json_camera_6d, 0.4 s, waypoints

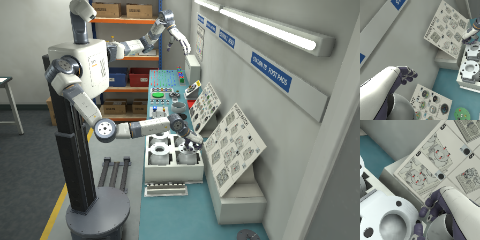R 75 164 1329, 0 88 48, 97 -12 23, 4, tips 18 33 107, 19 61 108, 7 43 74, -10 40 66, -22 40 59. L -18 -416 1550, -4 88 46, -81 -30 51, 96, tips 15 21 118, 21 -114 119, 4 -115 121, -13 -115 117, -28 -113 96. Base. Camera 929, 4 -88 -47
{"right": {"position": [0.075, 0.164, 1.329], "rotation": [-0.255, -0.462, 0.849, 0.967, -0.118, 0.226], "gripper": 0.004, "thumb": [0.018, 0.033, 0.107], "index": [0.019, 0.061, 0.108], "middle": [0.007, 0.043, 0.074], "ring": [-0.010, 0.040, 0.066], "little": [-0.022, 0.040, 0.059]}, "left": {"position": [-0.018, -0.416, 1.550], "rotation": [-0.590, 0.353, -0.726, -0.806, -0.304, 0.508], "gripper": 0.096, "thumb": [0.015, 0.021, 0.118], "index": [0.021, -0.114, 0.119], "middle": [0.004, -0.115, 0.121], "ring": [-0.013, -0.115, 0.117], "little": [-0.028, -0.113, 0.096]}, "base": [0.000, 0.000, 0.000]}

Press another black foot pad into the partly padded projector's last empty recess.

{"right": {"position": [0.063, 0.157, 1.320], "rotation": [-0.263, -0.466, 0.845, 0.961, -0.046, 0.274], "gripper": 0.004, "thumb": [0.018, 0.033, 0.107], "index": [0.019, 0.060, 0.108], "middle": [0.007, 0.043, 0.073], "ring": [-0.010, 0.040, 0.065], "little": [-0.021, 0.040, 0.059]}, "left": {"position": [-0.018, -0.416, 1.550], "rotation": [-0.590, 0.353, -0.726, -0.806, -0.304, 0.508], "gripper": 0.096, "thumb": [0.015, 0.021, 0.118], "index": [0.021, -0.115, 0.118], "middle": [0.004, -0.116, 0.120], "ring": [-0.013, -0.115, 0.117], "little": [-0.028, -0.113, 0.096]}, "base": [0.000, 0.000, 0.000]}
